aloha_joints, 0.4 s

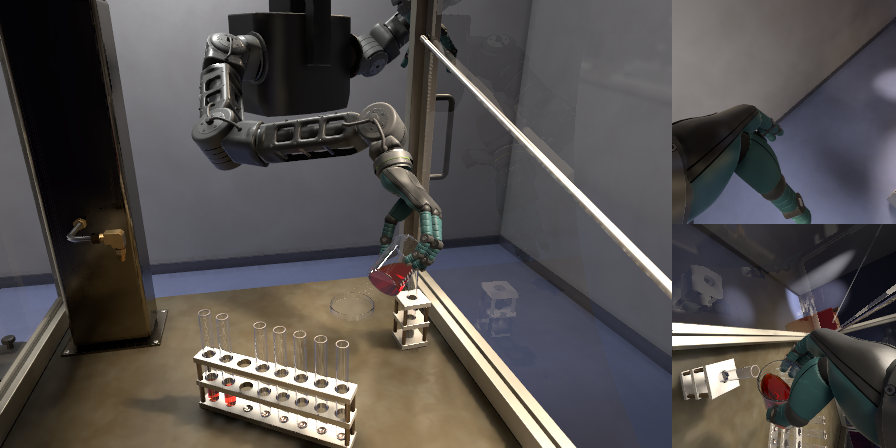R joints 56 31 -47 73 20 -72 12, 727 -320 180, 7 -46 -89, 99 15 0, 51, tips 15 14 124, 21 80 125, 4 80 125, -13 74 121. L joints 145 43 -107 131 106 -99 128, 364 148 445, 1 -12 -99, -67 -74 9, 96, tips 15 12 123, 21 -106 124, 4 -106 125, -13 -107 122. Torso joints 435. Camera 1180 -842 501, -71 60 -36, 64 77 0
[2.533, 0.743, -1.863, 2.284, 1.857, -1.735, 2.239, 1.00, 0.015, 0.012, 0.123, 0.021, -0.106, 0.124, 0.004, -0.106, 0.125, -0.013, -0.107, 0.122, 0.970, 0.546, -0.829, 1.274, 0.352, -1.252, 0.207, 0.53, 0.015, 0.014, 0.124, 0.021, 0.080, 0.125, 0.004, 0.080, 0.125, -0.013, 0.074, 0.121, 0.435]

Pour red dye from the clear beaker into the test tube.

[2.533, 0.743, -1.864, 2.284, 1.857, -1.735, 2.239, 1.00, 0.015, 0.012, 0.123, 0.021, -0.106, 0.124, 0.004, -0.106, 0.125, -0.013, -0.107, 0.122, 0.975, 0.541, -0.837, 1.271, 0.341, -1.259, 0.205, 0.38, 0.018, 0.057, 0.110, 0.020, 0.054, 0.120, 0.005, 0.065, 0.122, -0.012, 0.070, 0.120, 0.435]
